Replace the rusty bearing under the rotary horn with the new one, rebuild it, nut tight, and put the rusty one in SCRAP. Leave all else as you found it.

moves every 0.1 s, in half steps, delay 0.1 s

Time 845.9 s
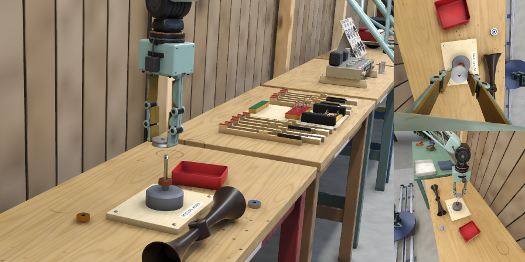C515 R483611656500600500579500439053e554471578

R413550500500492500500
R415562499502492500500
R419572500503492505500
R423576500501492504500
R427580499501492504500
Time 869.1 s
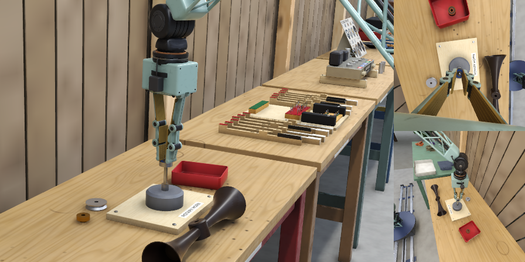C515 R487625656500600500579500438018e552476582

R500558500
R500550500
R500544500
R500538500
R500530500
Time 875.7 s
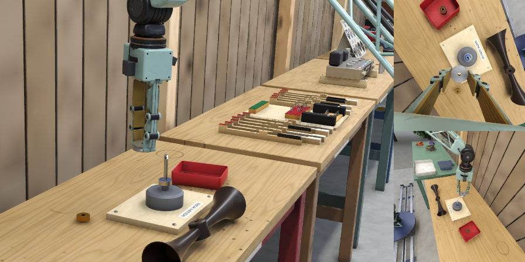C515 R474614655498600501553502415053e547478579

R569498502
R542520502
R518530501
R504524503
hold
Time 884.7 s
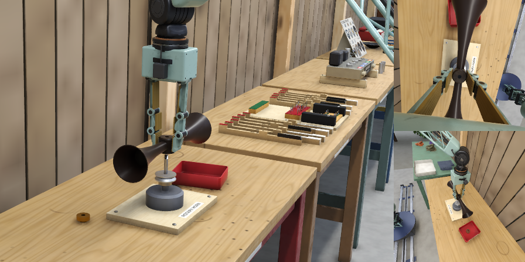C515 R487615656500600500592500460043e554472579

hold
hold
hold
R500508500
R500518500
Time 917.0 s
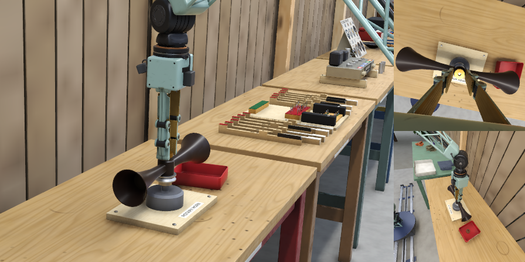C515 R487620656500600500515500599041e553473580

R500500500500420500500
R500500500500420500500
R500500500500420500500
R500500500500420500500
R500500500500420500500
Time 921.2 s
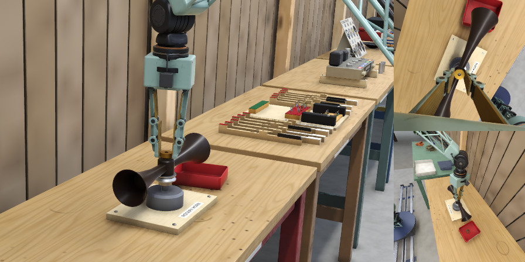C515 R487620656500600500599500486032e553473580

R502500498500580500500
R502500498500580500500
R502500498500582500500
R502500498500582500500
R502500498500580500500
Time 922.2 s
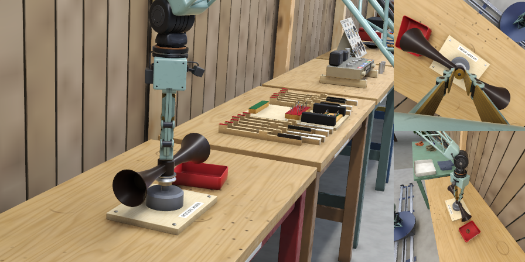C515 R487620656500600500491500400032e553474580

R502500498500580500500
R502500498500582500500
R502500498500582500500
R502500498500580500500
R502500498500580500500
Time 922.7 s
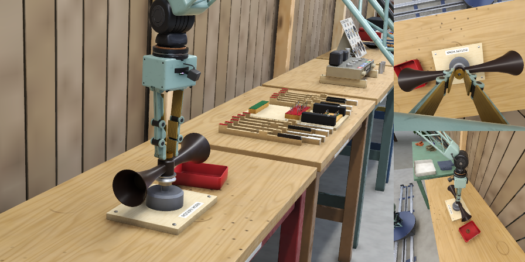C515 R487620656500600500430500429032e553474580

R502500498500582500500
R502500498500580500500
R502500498500580500500
R502500498500582500500
R502500498500580500500
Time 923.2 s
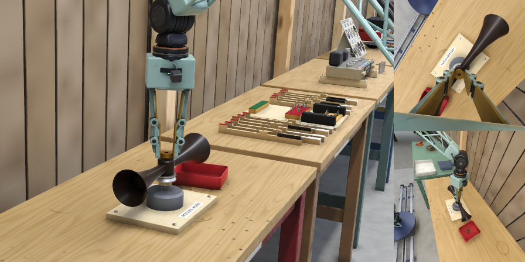C515 R487620656500600500400500504032e553474580

R502500498500580500500
R502500498500582500500
R502500498500582500500
R502500498500580500500
R500500498500580500500
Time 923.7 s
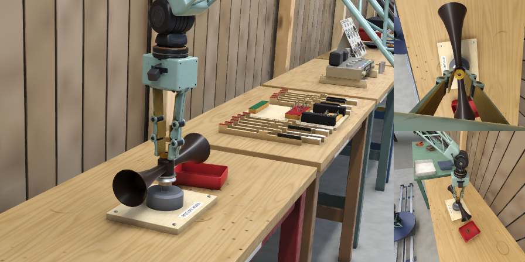C515 R487620656500600500430500572032e553474580

R500500498500582500500
R500500498500582500500
R502500498500580500500
R502500498500580500500
R500500498500580500500
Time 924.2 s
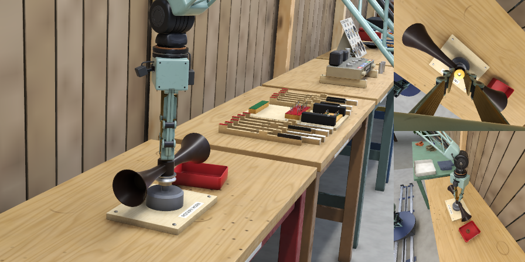C515 R487620656500600500499500600032e553474580

R500500498500580500500
R500500498500574500500
R502500498500552500500
R502500498500530500510
R500500498500512500509
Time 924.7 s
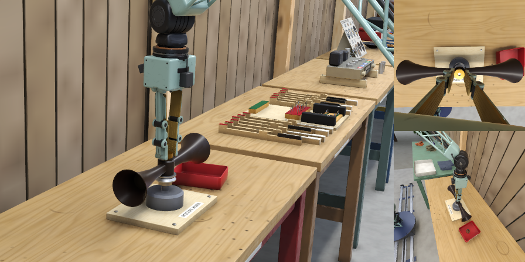C515 R487620656500600500557500582032e553474580

R500500498500504500500
hold
hold
hold
R500500502500466500500
R500500500500432500500
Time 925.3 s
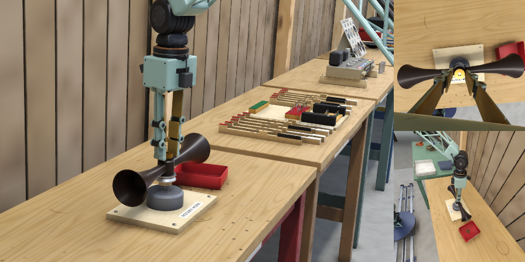C515 R487620656500600500557500582041e553474580

R500500500500420500500
R500500500500422500500
R500500500500422500500
R500500500500422500500
R500500500500420500500
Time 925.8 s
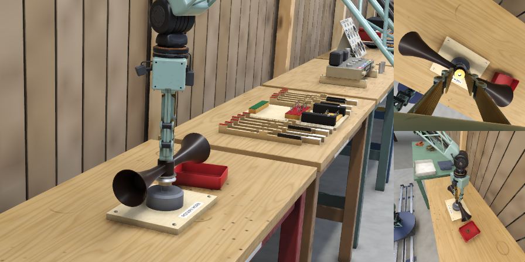C515 R487620656500600500494500600041e553474580

R500500500500420500500
R500500500500422500500
R500500500500422500500
R500500500500422500500
R500500500500422500500
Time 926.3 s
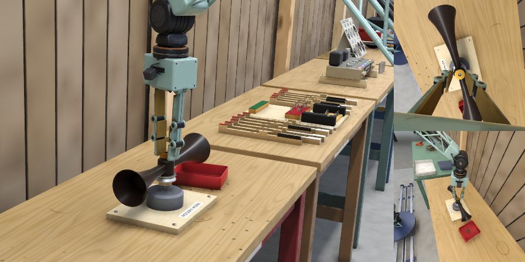C515 R487620656500600500427500568041e553474580

R500500500500422500500
R500500500500422500500
R500500500500422500500
R500500500500420500500
R500500500500422500500
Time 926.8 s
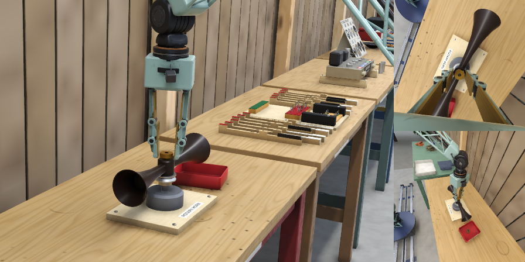C515 R487620656500600500400500492041e553474580

R500500500500422500500
R500500500500422500500
R500500500500422500500
R500500500500430500500
R500500500500460500500
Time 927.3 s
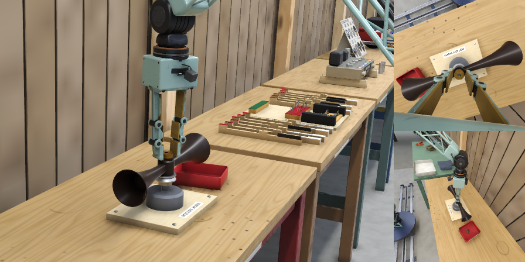C515 R487620656500600500427500431041e553474580

hold
hold
R500500500500502500479
hold
hold
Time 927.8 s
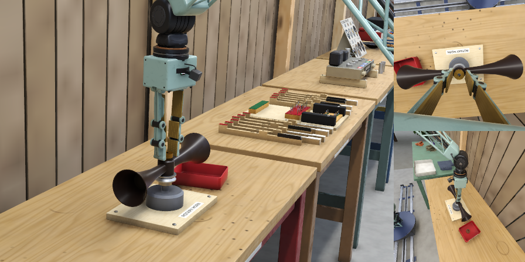C515 R487620656500600500441500420040e553474580

R500500500
hold
hold
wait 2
R500500500500534500500
R500500500500568500500
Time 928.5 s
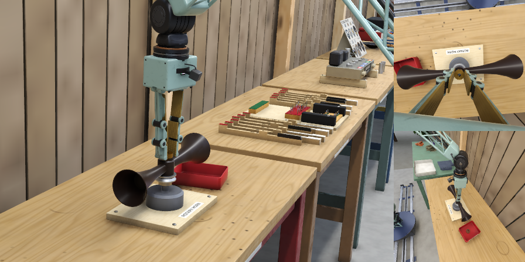C515 R487620656500600500432500426032e553474580

R500500500500580500500
R500500500500582500500
R500500500500582500500
R500500500500580500500
R502500500500580500500
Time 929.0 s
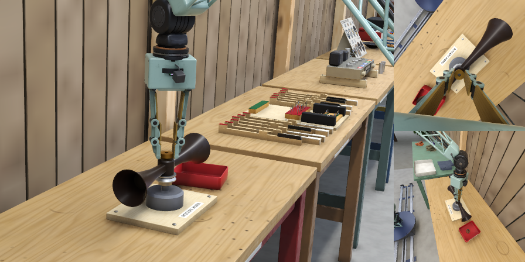C515 R487620656500600500400500495032e553474580

R502500500500580500500
R502500500500582500500
R502500500500580500500
R502500500500580500500
R502500500500582500500
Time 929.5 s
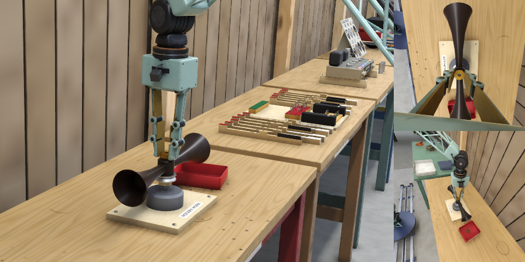C515 R486620656500600500425500566032e553474580

R502500500500580500500
R504500501500580500500
R504500499500578500500
R504500499500568500500
R504500499500558500500
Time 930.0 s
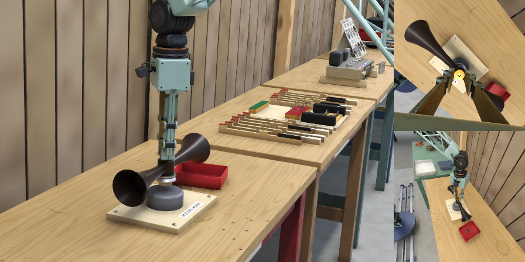C515 R486620656500600500487500599032e553474580

R504500499498550500500
R504500499498544500500
R504500499500528500500
hold
R502500498498504498500
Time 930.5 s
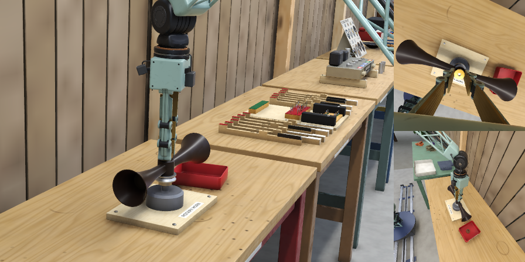C515 R487620656499600501517500598032e554473580

hold
hold
R502500498500514500500
R502500498500524500500
R500500498500518500500
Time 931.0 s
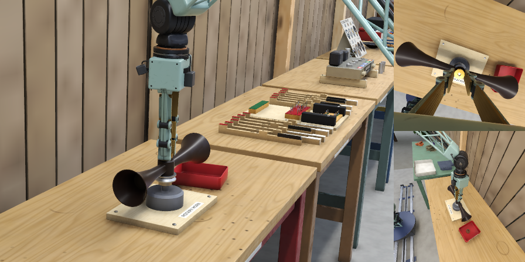C515 R487620656500600500526500597033e553474580

hold
hold
R500500500500502500517
hold
hold
hold
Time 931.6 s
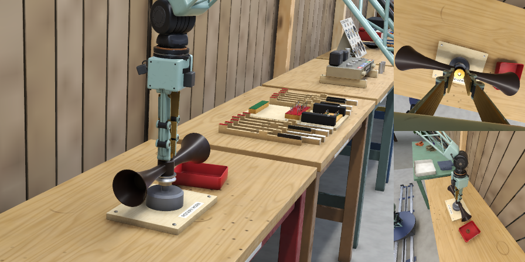C515 R487621656500600500528500596038e553474580

hold
hold
R500496500
R500482500
R500462498
R507442497
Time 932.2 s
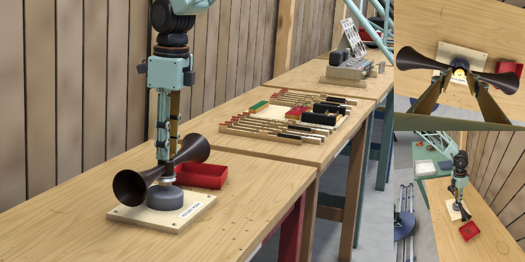C515 R487618656500600500529500596050e554472579

R515428495498500500530
R524424490
R528428489
R524444488
R516462493
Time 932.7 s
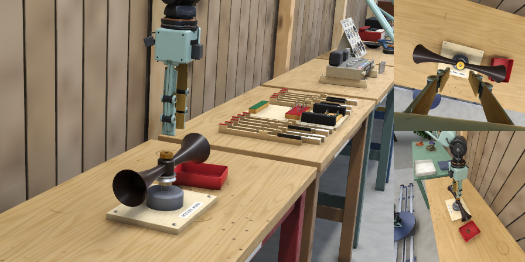C515 R492601654499600500529500596071e561463573

R507482497
hold
hold
hold
hold
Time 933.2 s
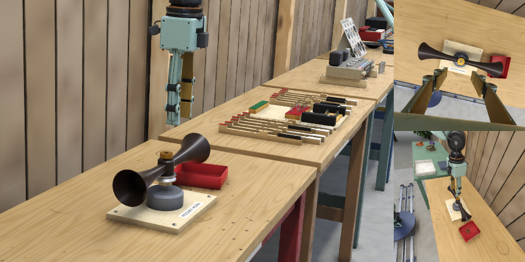C515 R494595653500600500529500596080e563461572

hold
hold
hold
hold
hold
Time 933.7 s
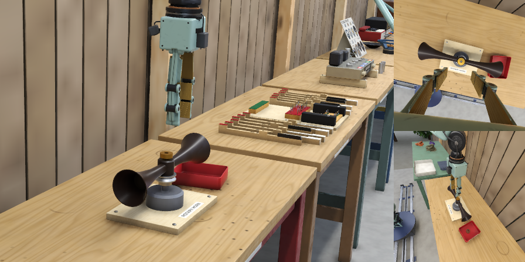C515 R494595653500600500529500596080e563461572

hold
hold
hold
hold
hold
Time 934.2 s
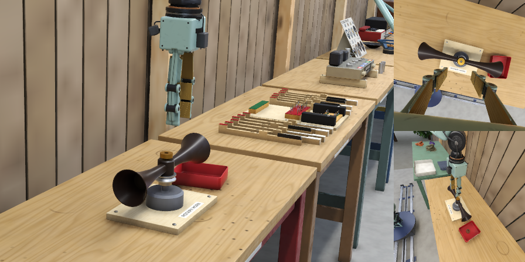C515 R494595653500600500529500596080e563461572

done
